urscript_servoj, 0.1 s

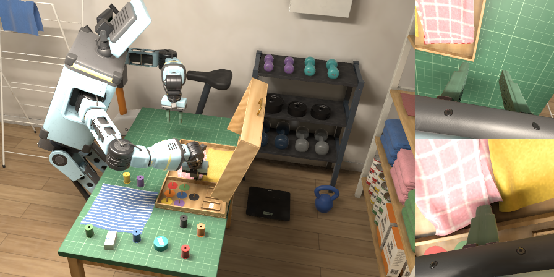R joints 93 65 -80 88 98 -68 -58, 521 -377 26, 9 33 -94, 97 -23 1, 0. L joints 114 -6 -84 84 -92 97 -14, 421 -114 164, 1 1 -100, -97 23 -1, 46. Torso joints 426. Base. Camera 429 -1855 1280, 7 82 -57, 100 -6 4
servoj([1.6173, 1.1307, -1.4040, 1.5437, 1.7125, -1.1812, -1.0080]) # right
rq_move(255) # right
servoj([1.9869, -0.0995, -1.4609, 1.4615, -1.6047, 1.6887, -0.2472]) # left
rq_move(148) # left
set_torso([0.426])
set_base([0.000, 0.000, 0.0000])

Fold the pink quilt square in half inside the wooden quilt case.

servoj([1.6185, 1.1179, -1.4024, 1.5241, 1.7113, -1.1845, -1.0147]) # right
rq_move(254) # right
servoj([1.9870, -0.1000, -1.4608, 1.4601, -1.6045, 1.6887, -0.2482]) # left
